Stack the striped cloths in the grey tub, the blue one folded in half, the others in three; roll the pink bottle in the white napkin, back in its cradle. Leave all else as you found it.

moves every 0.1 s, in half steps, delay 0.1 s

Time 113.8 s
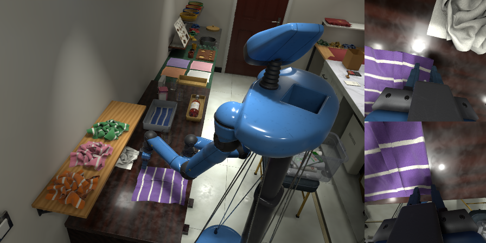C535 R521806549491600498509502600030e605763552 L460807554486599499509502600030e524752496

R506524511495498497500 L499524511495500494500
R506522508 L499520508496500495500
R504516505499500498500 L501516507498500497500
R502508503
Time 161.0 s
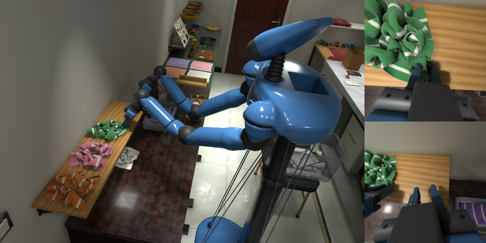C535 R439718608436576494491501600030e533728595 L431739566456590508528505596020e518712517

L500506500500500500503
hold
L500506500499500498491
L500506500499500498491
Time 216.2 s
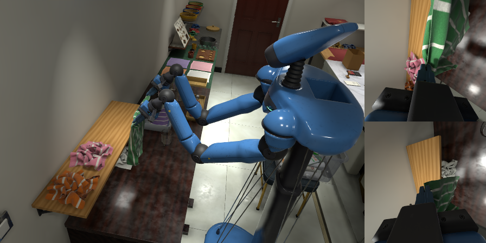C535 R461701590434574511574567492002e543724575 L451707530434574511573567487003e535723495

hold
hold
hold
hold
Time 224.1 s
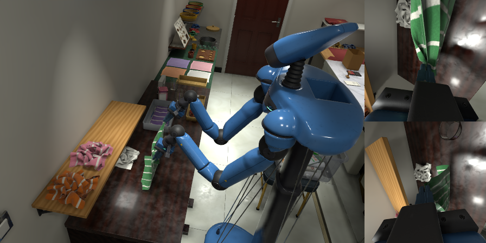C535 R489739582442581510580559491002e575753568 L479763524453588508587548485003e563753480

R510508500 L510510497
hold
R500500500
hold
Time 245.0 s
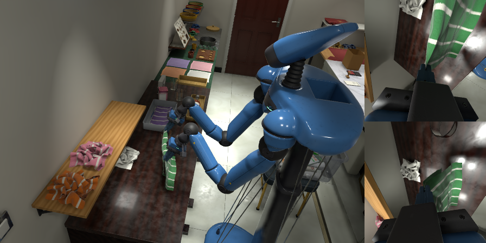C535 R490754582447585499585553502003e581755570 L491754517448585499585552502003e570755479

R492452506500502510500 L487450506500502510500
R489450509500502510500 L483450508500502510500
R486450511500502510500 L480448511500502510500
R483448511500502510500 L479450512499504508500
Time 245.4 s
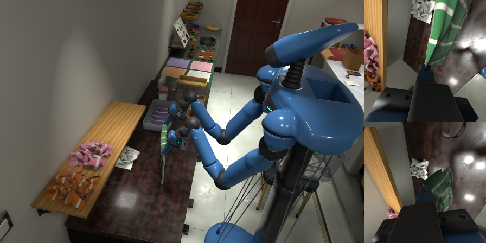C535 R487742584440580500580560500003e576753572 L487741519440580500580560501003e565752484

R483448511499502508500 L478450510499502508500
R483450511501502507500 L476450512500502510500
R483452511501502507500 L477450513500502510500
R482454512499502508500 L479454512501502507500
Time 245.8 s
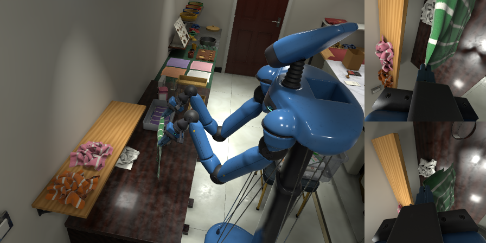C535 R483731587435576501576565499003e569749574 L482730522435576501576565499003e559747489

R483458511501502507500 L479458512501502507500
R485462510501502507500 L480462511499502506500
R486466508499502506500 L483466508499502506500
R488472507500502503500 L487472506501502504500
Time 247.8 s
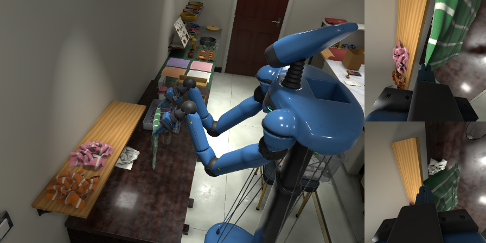C535 R478720590430572502572570498003e562744577 L476719524431572503572569498003e553741493

hold
hold
hold
hold
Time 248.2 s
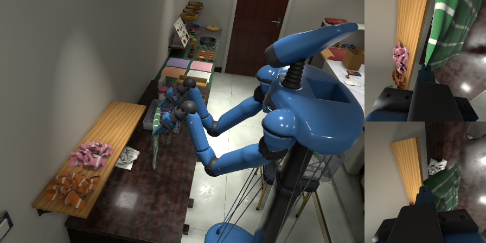C535 R478720590430572502572570498003e562744577 L476719524431572503572570498003e553741493

hold
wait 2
B500498500
B502492499
B504483497
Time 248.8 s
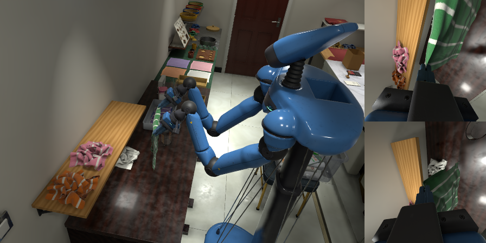C535 R478719590430572502572570498003e562744577 L476719525431572503572569498003e553741493

B506474496
B508465494
B510458493
B511451492
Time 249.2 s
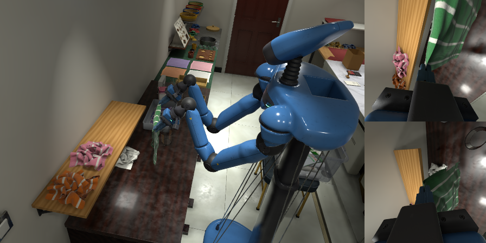C535 R479719601430572504572570497003e563744588 L476719536431572504572570497003e553741505

B512446492
B514441491
B515439490
B515436489
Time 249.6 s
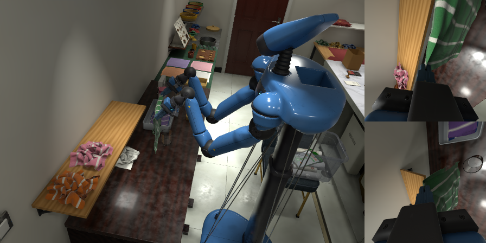C535 R480719630431572505572570495003e564744614 L475719565431572505572570495003e551741531

B515434489
B515433489
B514434489
B514436490
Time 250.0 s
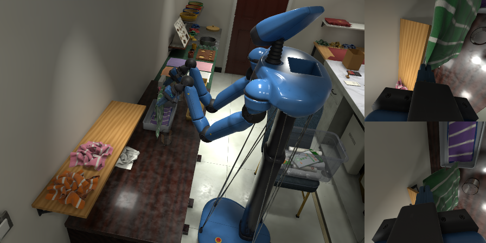C535 R483720665431572507571570492003e566744646 L476719601431572508572569492003e551741564

B514441491
B513445491
B511450491
B510457493
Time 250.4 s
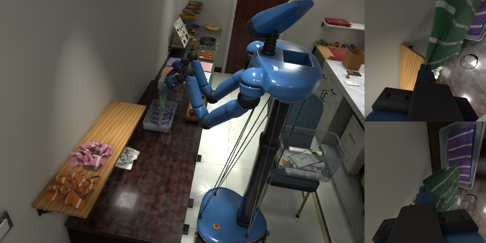C535 R487720698431572509571570490003e569744676 L478719633431572510571570490003e551741594

B509464494
B507472495
B504480497
B502489498
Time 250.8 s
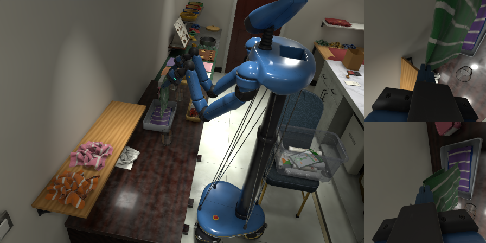C535 R489720718431572510571570489003e571744694 L479719654431572511571569489003e552741612

hold
R501496492
hold
hold
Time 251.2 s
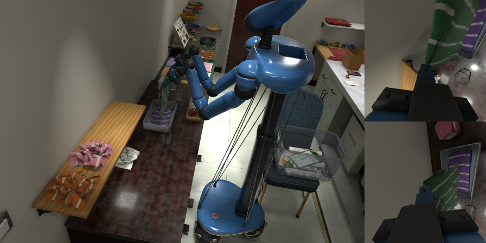C535 R490719720431572511571570489003e572744697 L480719656431572511571570489003e552741615

hold
hold
B500500500
hold
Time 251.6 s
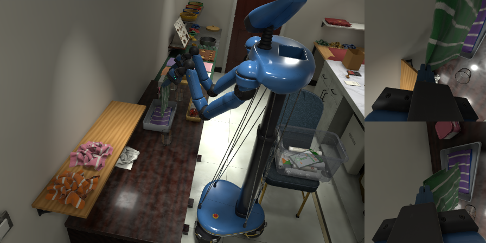C535 R490720720431572511571570489003e572744697 L479719656431572511571570489003e552741615

hold
hold
R493498503 L495498504
R486498511 L489498512
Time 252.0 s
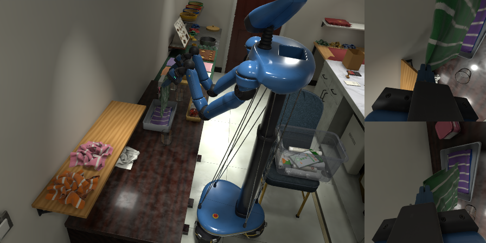C535 R490719720431572511571570489003e572744697 L479719655431572511571570489003e552741615

R483498517 L483498517
R478498517 L480498516
R475496517501498502500 L477498516501498502500
R475496517 L475496517
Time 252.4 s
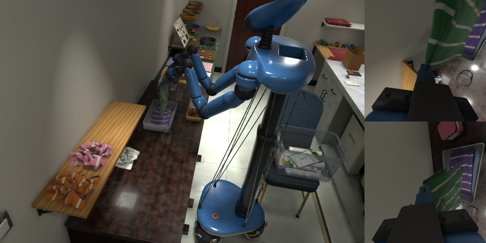C535 R485719724431572511571570489003e569741699 L475719659431572511571570489003e550739617

R474496518 L475496517498498501500
R472496520498500501500 L474498518
R471496521 L473496521
R472496520 L475496520501500502500
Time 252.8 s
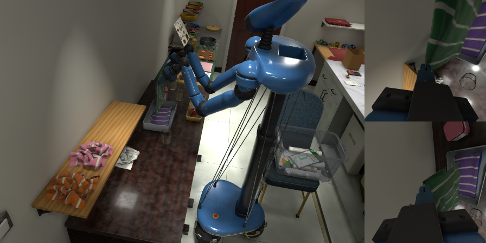C535 R480718727431571510570570489003e567738700 L470718662431572510571570489003e548736619

R472494520501498502500 L477496519
R475496517 L478498517501498502500
R478496515 L481496515
R483496514 L483496514
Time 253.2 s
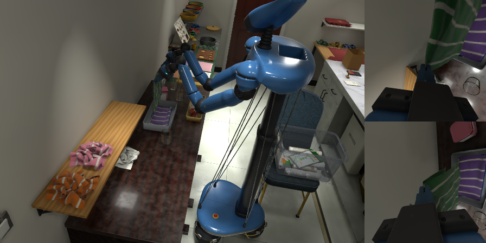C535 R473718731430571510570570490003e564735703 L464718667430571510570570490003e545732621

R484496512 L486498511
R489498509 L489498509
R495500504 L495498504498500501500
hold
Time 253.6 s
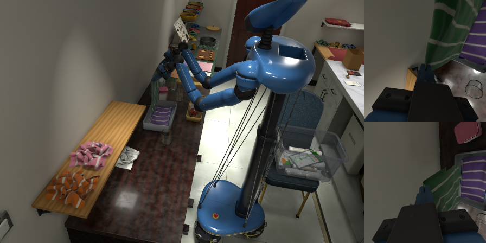C535 R470717734430571510570570490003e562732704 L461717670430571510570571491003e543730622

hold
hold
R500498500498498501500
L500500500
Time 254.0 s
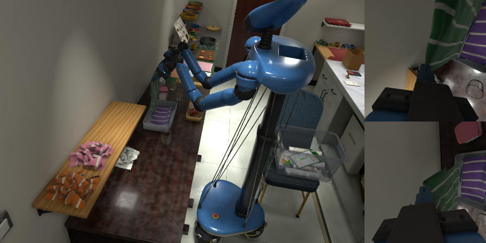C535 R470718734430571510570571490003e562732704 L461717670430571509570571490003e544730622

R500498500500500500500
hold
hold
hold
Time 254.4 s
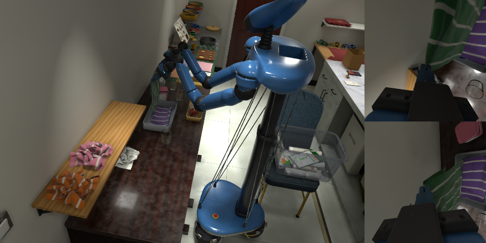C535 R469717734430571509570571490003e562732704 L461717670430571509570571490003e544730622

hold
hold
hold
hold
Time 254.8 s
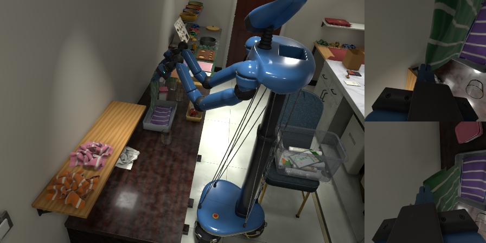C535 R470717734430571509570571490003e562732704 L461717670430571509570571490003e544730622

hold
hold
hold
hold
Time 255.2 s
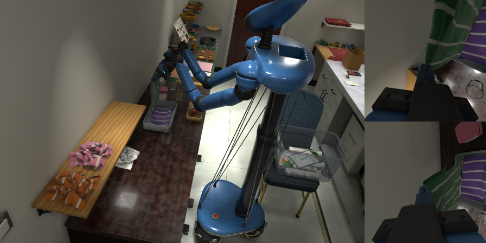C535 R469717734430571509570571490003e562732704 L461717670430571509570571490003e544730622

hold
R493492498 L493494498
R483486495 L485486494
R478482492501498502500 L481484492
R481486492 L481486492503498500500
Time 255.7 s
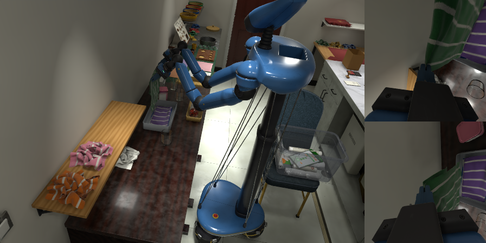C535 R468716734430571509570571490003e561730704 L459716669430571509570571490003e542729622

R489490496
L499496498500500500500
hold
hold
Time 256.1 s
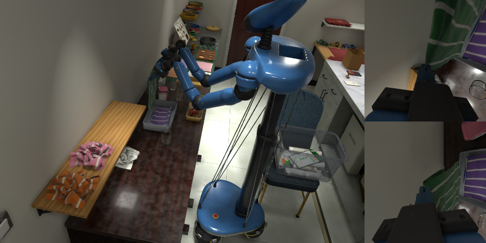C535 R465714733430570509570571491003e559728704 L457714668430571509570571491003e540727622

hold
hold
hold
R502508499e500508500 L500506500e500508500
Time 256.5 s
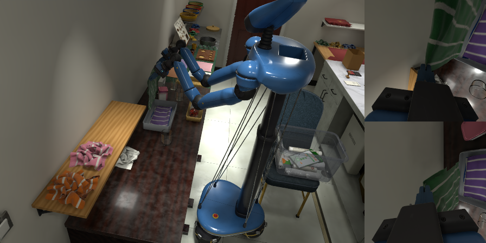C535 R465714733429570509570571491003e559728704 L457714668430571509570571491003e540727622

R502520499e500522500 L500520500e500522500
R500536500e500534500 L500536500e500536500
R500546500e503542500 L500548500e503544498
R500550500e504544499 L500550500e503546498
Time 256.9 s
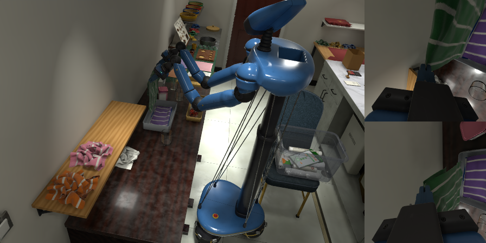C535 R465720733430570509570571491003e559735704 L457720668430571509570571491003e541734622

R500542500e500542500 L500542500e502542499
R500538500e498540501 L502538499e500540500
R502538499e498540501 L502538499e500540500
R502538499e500540500 L502540499e500542500
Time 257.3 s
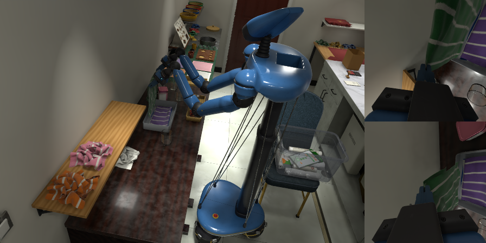C535 R465729733430570509570571491003e559743704 L457729668430571509570571491003e541741622

R502538499e500540500 L500540500e500540500
R500534500e498536501 L500536500e498538501
R500524500e495530504 L500524500e495532504
hold
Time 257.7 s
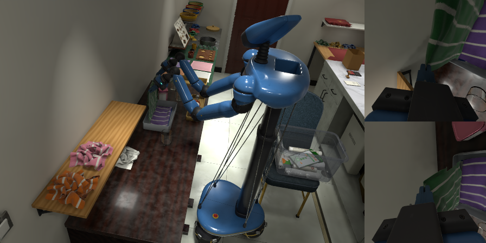C535 R465738733430570509570571491003e559753704 L457739668430571509570571491003e541752622

hold
hold
hold
hold
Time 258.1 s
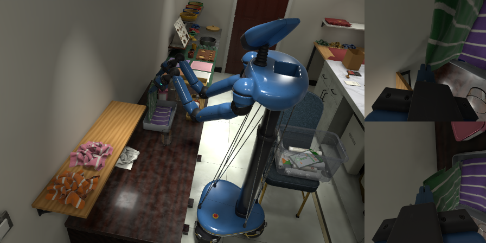C535 R465739733429570509570571491003e559753704 L457739668430571509570571491003e540752622

R500502500
hold
hold
hold
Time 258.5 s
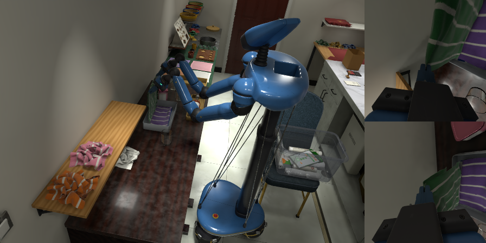C535 R465739733430570509570571491003e559753704 L457739668430571509570571491003e540752622

hold
hold
R494500499499500498500 L496500498
R490502497 L493500498499500498500
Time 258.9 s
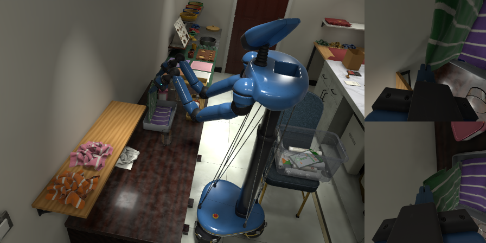C535 R465739733430571508570571491003e558753704 L456739668430571509570571491003e540752622

R490504497500500497500 L490502497
R492506499500500497500 L493504498500500497500
R500506497499500496500 L502506496500500497500
R512510496 L512510496499500496500
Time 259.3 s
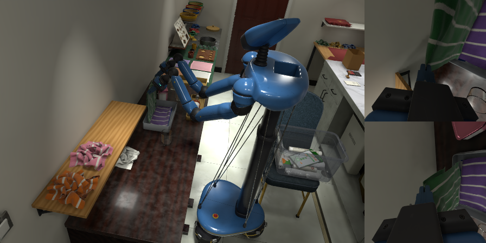C535 R463740732431572508572569491003e557752704 L455740668431572509571569491003e539751622

R520514497499500496500 L520514497499500496500
R525518496499500496500 L526518494499500496500
R528520493499500496500 L528522493499500496500
R531522493499500496500 L529522492499500496500
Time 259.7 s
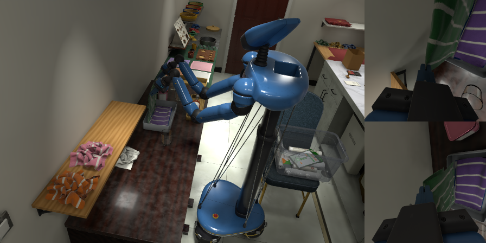C535 R467744731434575508574567491003e559754703 L459744667434574508574567490003e541753621

R532524492499500496500 L532522492499500496500
R534526491499500496500 L535526493499500496500
R535530493501500494500 L535530493501498494500
R536534494501500494500 L535534493499498493500
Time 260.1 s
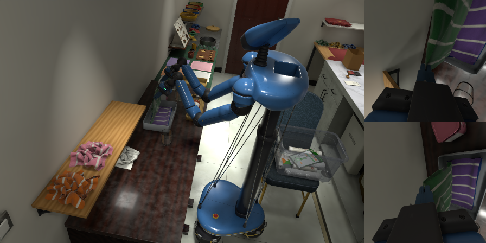C535 R474749730436577508576564490003e564759702 L467749665436577508576564490003e545758619

R538536493498500494500 L538536493498500494500
R538538493498500494500 L538538493498500494500
R535540493499500493500 L535540493499500493500
R533540494499500493500 L533540494499500493500
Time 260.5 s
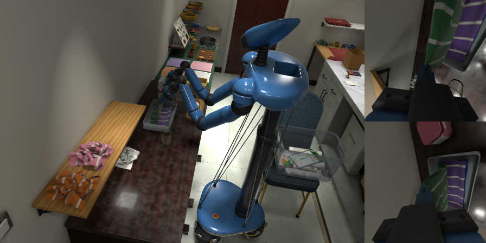C535 R483758728440579507579561490003e570766700 L475758664440580507579561490003e550764617

R533538494498500494500 L533540494499500493500
R533538494499500496500 L533538494
R533542494501500494500 L533540494499500496500
R533542494499500493500 L533540494498500494500
